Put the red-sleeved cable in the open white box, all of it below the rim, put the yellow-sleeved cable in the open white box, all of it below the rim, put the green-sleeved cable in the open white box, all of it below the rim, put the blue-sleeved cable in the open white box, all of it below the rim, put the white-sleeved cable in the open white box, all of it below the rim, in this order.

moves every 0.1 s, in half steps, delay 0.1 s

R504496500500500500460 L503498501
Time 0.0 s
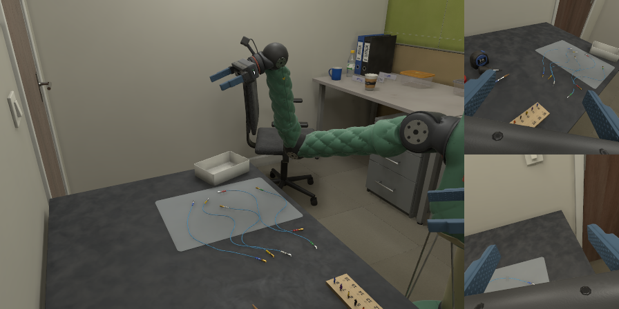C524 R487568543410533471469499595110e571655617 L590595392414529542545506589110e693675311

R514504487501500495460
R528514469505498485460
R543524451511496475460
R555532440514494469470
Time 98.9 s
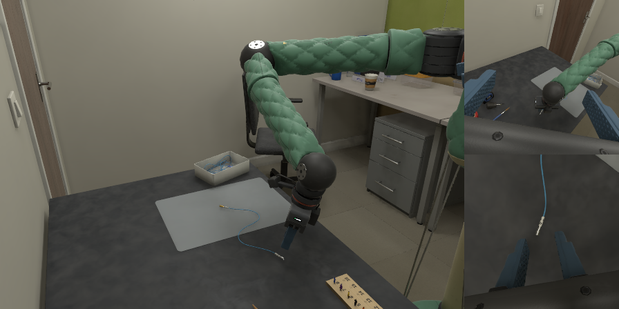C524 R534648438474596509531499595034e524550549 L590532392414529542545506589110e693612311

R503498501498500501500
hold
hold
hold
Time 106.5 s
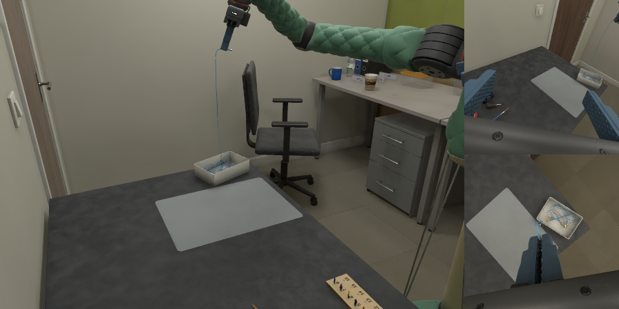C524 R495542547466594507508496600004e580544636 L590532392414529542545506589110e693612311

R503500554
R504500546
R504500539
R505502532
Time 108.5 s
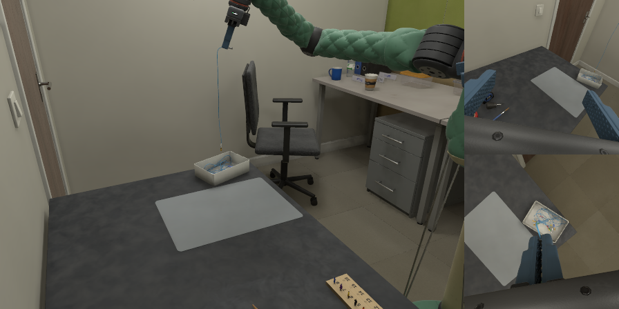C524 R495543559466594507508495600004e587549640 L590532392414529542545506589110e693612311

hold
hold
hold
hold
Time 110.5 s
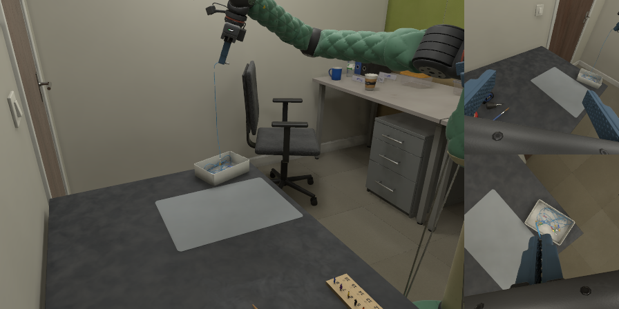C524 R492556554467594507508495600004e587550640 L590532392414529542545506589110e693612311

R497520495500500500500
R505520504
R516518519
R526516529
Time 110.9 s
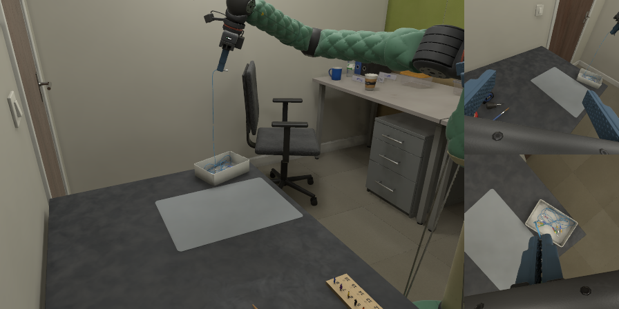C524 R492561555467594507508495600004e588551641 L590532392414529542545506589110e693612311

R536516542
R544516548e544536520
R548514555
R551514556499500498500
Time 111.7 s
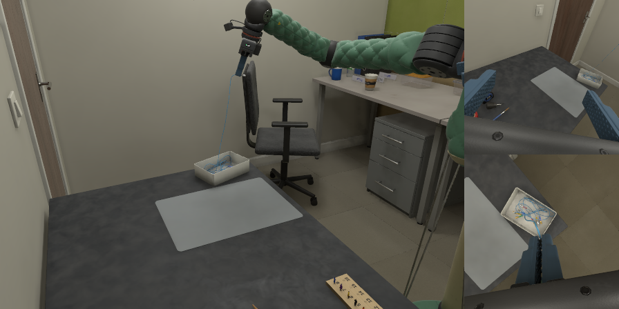C524 R507570575468595506508496600004e611566650 L590532392414529542545506589110e694613311

R499536505502500499500
R491540496
R485542486e486494496
R480544477e477492493
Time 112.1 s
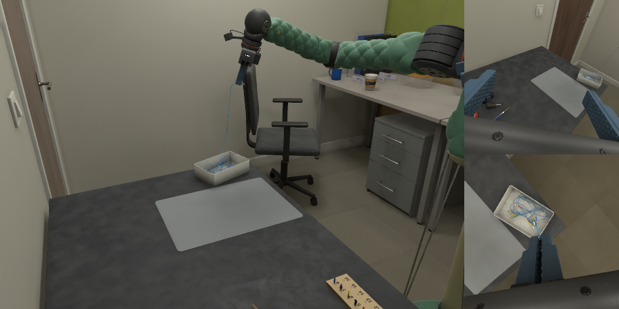C524 R505579574469595507508495600004e612565650 L590532392414529542545506589110e693613311

R474548471499500498500e466482490
R471548466e461478488
R468554461e458476488
R465554460e453474483
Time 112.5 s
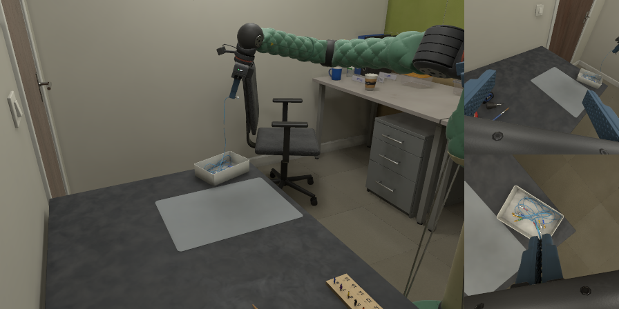C524 R498591568470595507508495600004e606562648 L590532392414529542545506589110e693613311

R463558464e452474482
R463562464500500500500e448472479
R463564468499500498500e447472477
R462566471
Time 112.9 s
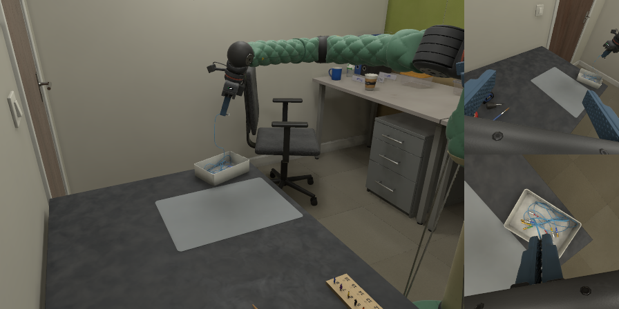C524 R490605560471595507508495600004e596557645 L590532392414529542545506589110e693613311

R461568477
R463568480
R468568484500500500500
R475564489499500498500
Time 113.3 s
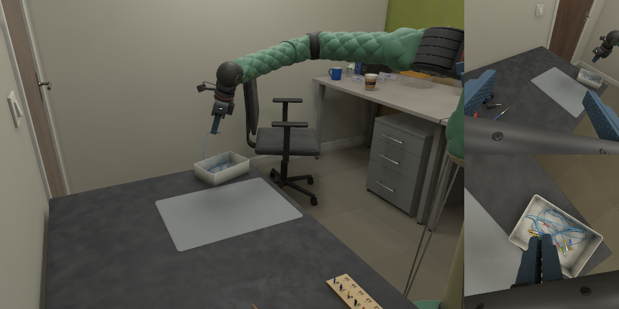C524 R481620556472596507508495600004e587552640 L590532392414529542545506589110e693612311

R484562493
R493560495
R502558499
R506554503
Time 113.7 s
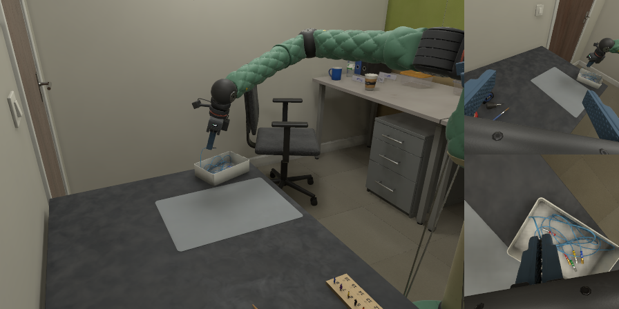C524 R479634555472596507508496600004e582550637 L590532392414529542545506589110e693612311

R515548510499500498500
R521544516
R528542523
R532544527
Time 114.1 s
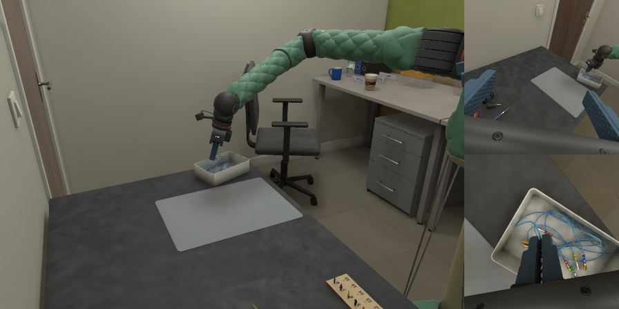C524 R482644558473596506508496600004e584550638 L590532392414529542545506589110e693612311

R535546533
R535544533
R533534529
R525524520
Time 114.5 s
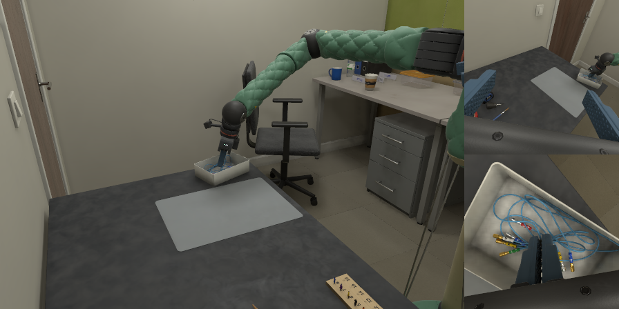C524 R489654565473596506508496600004e589551641 L590532392414529542545506589110e693613311

R515510510
R506500503
hold
hold
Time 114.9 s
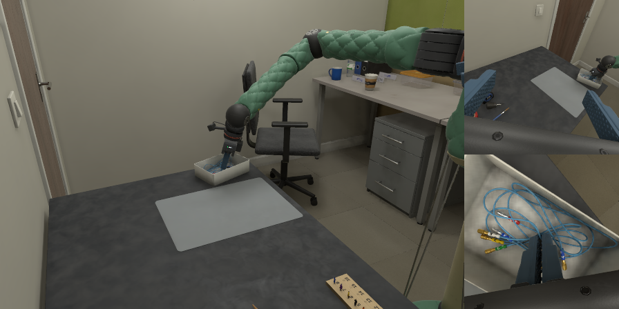C524 R490656566473596506508496600004e590552642 L590532392414529542545506589110e693613311

hold
hold
hold
R500496500
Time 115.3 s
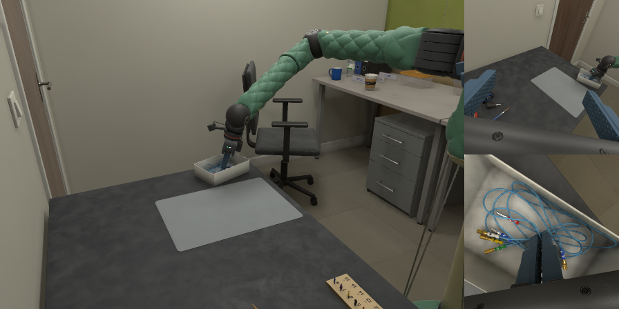C524 R491656566473596506508496600004e590552642 L590532392414529542545506589110e693613311

hold
hold
hold
hold
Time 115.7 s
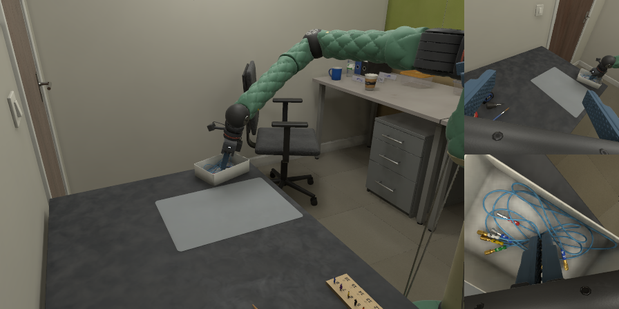C524 R490656566473596506508496600004e590551642 L590532392414529542545506589110e693613311

hold
R503496501500500500513
hold
hold
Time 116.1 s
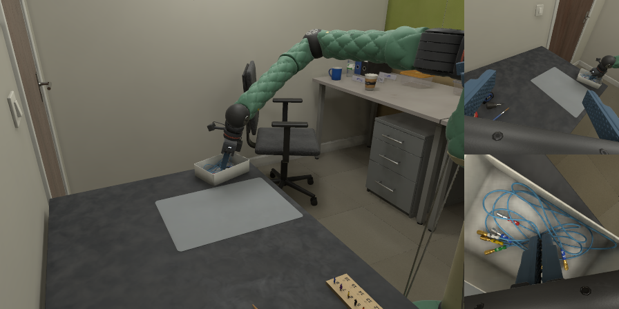C524 R490656566473596506508496600005e590552642 L590532392414529542545506589110e693613311

hold
hold
hold
R504488500
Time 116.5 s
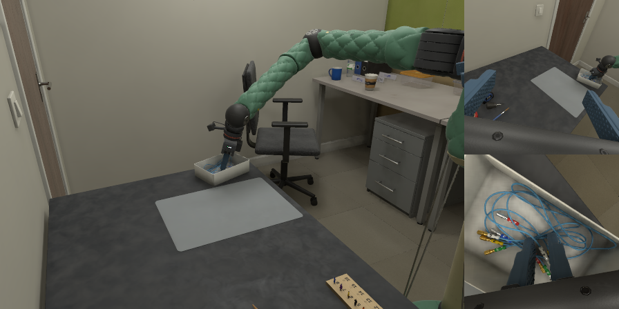C524 R490656566473596506508496600017e590552642 L590532392414529542545506589110e693613311

R504464500
R506438499501500502500
R509414499503500501500
R510400506503500501540
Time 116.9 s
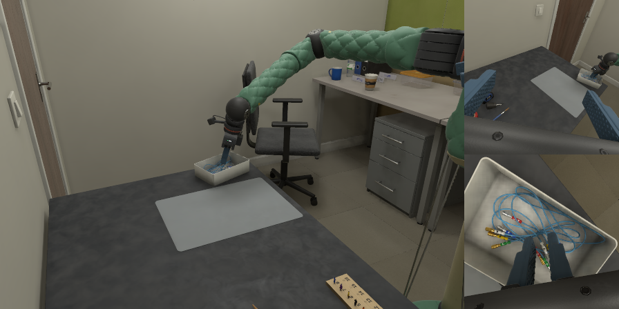C524 R491645566473596507508495600017e594552644 L590532392414529542545506589110e693613311

R514394515503500501540
R517396529503500501540
R523400547503500501537e550512522
R524408558503500501500e552514521
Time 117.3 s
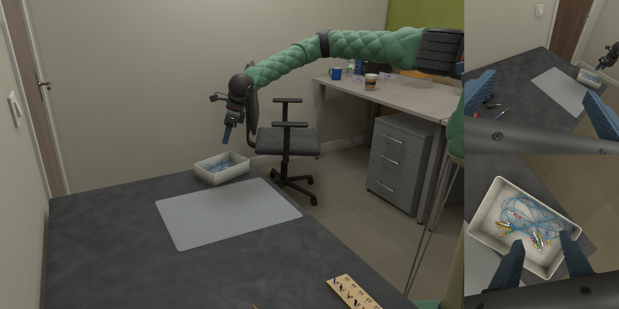C524 R494624572472596509508494599057e605553649 L590532392414529542545506589110e693613311

R525414559503500501500e547514517
R524426553504500500500e538512513
R518442538
R512462525
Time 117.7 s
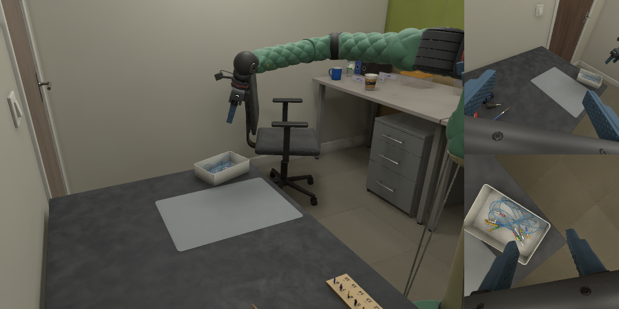C524 R498609583472595510508492599060e616556653 L590532392414529542545506589110e694613311

hold
R505494504
R502496499
hold
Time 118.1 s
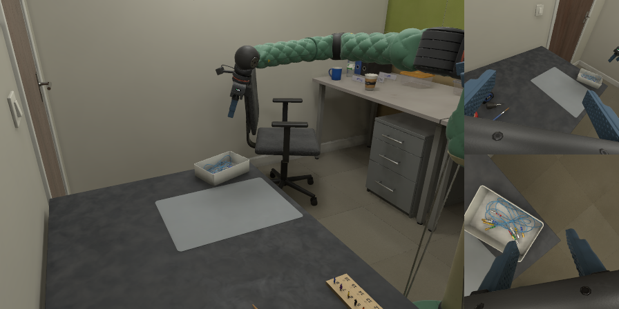C524 R499607585472595511508491599060e617556653 L590532392414529542545506589110e693613311

hold
R504496500
hold
hold
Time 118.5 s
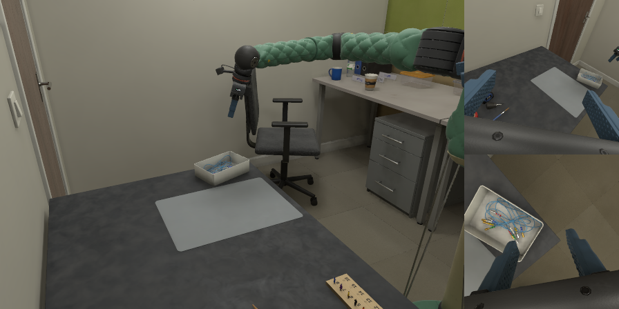C524 R499607585472595511508491599060e617556653 L590532392414529542545506589110e693613311

hold
hold
hold
hold
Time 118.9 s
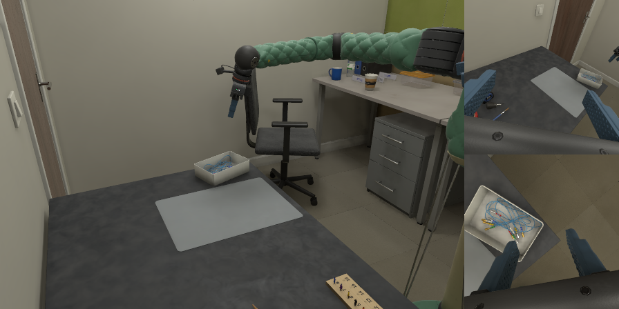C524 R499607585472595511508491599060e617556653 L590532392414529542545506589110e693613311

hold
hold
hold
hold
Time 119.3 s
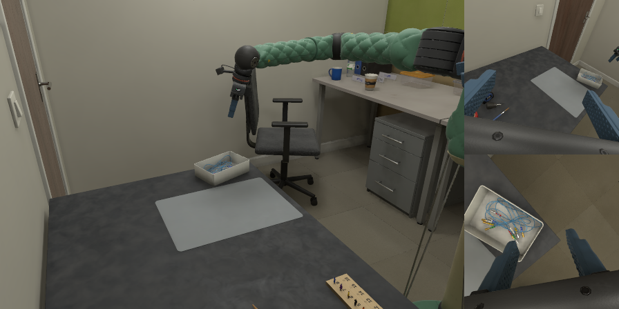C524 R499607585472595511508491599060e617556653 L590532392414529542545506589110e693613311

hold
hold
hold
hold
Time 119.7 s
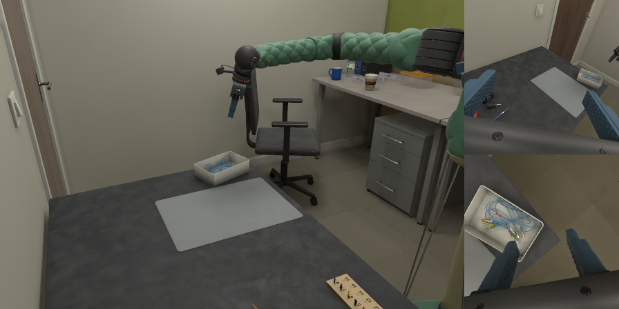C524 R499607585472595511508491599060e617556653 L590532392414529542545506589110e693613311

hold
hold
hold
hold
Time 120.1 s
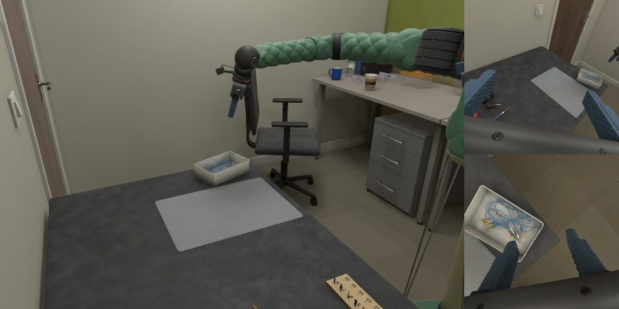C524 R499607585472595511508491599060e617556653 L590532392414529542545506589110e693613311

hold
hold
hold
hold
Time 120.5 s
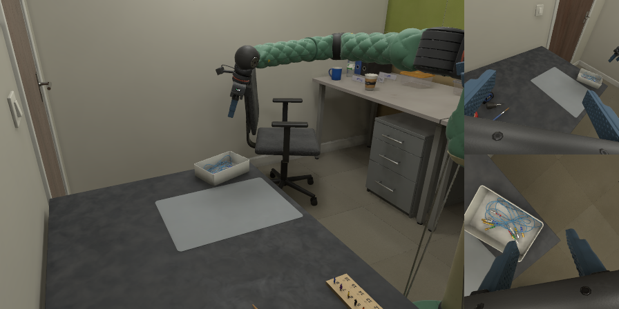C524 R499607585472595511508491599060e617556653 L590532392414529542545506589110e693613311

hold
hold
hold
hold
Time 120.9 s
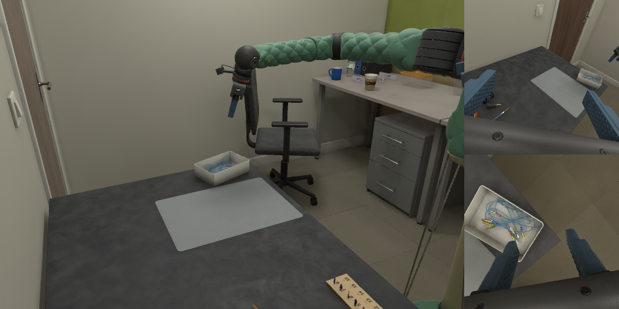C524 R499607585472595511508491599060e617556653 L590532392414529542545506589110e693613311

done
